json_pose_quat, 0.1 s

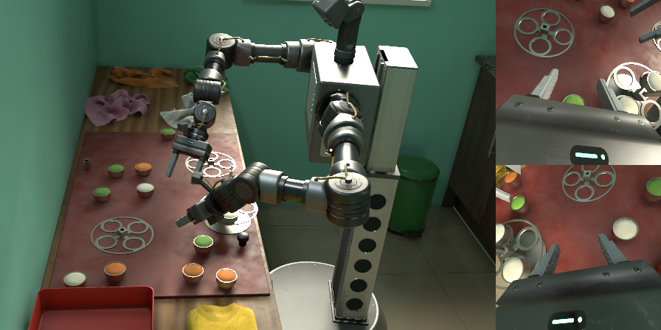R 517 211 96, 25 66 -71, 94 -35 0, 73. L 460 433 105, 54 -45 -71, -64 -77 1, 73. Base. Camera 321 1813 1083, 0 -87 -50, -100 -4 8
{"right": {"position": [0.517, 0.211, 0.096], "rotation": [0.220, -0.760, -0.524, -0.314], "gripper": 0.073}, "left": {"position": [0.460, 0.433, 0.105], "rotation": [0.133, 0.870, -0.312, 0.358], "gripper": 0.073}, "base": [0.000, 0.000, 0.000]}

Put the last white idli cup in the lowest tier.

{"right": {"position": [0.576, 0.208, 0.085], "rotation": [0.200, -0.790, -0.479, -0.326]}, "left": {"position": [0.491, 0.457, 0.102], "rotation": [0.094, 0.895, -0.229, 0.371]}}
